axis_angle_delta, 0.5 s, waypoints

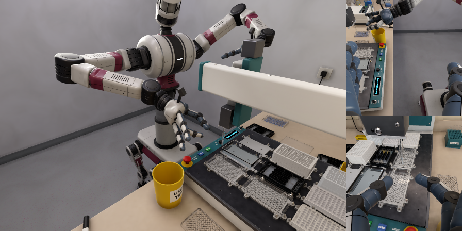R 632 -314 235, 90 24 -37, 25 -97 0, 32, tips 0 -26 145, 23 98 133, 0 24 147, -23 98 133. L 472 97 390, -9 -94 -33, -99 11 -3, 126, tips 0 76 145, 23 -74 147, 0 -74 147, -23 -74 147. Camera 965 -722 566, -67 57 -47, 65 76 -1

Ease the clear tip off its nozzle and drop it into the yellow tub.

right position: 1.5 0.5 0.1; rotation: 0.82 0.25 0.51 0.9; gripper: 2.0; thumb: 0.0 0.6 0.0; index: 0.0 0.5 -0.5; middle: 0.0 -0.7 0.0; ring: 0.0 0.5 -0.5
left position: 0.0 0.0 0.0
